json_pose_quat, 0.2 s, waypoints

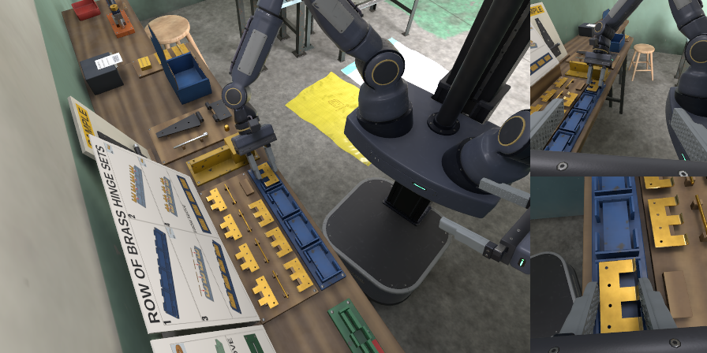R 442 -271 38, 19 62 -76, 96 -29 0, 40. L 383 174 301, -8 -95 -29, -99 9 -4, 110. Base. Camera 809 158 824, -37 -44 -82, -71 71 -6
{"right": {"position": [0.442, -0.271, 0.038], "rotation": [0.203, -0.755, -0.559, -0.278], "gripper": 0.040}, "left": {"position": [0.383, 0.174, 0.301], "rotation": [0.430, 0.531, -0.602, 0.413], "gripper": 0.110}, "base": [0.000, 0.000, 0.000]}

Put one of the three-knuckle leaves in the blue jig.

{"right": {"position": [0.442, -0.271, 0.033], "rotation": [0.202, -0.755, -0.557, -0.280], "gripper": 0.036}, "left": {"rotation": [0.430, 0.531, -0.602, 0.414]}}
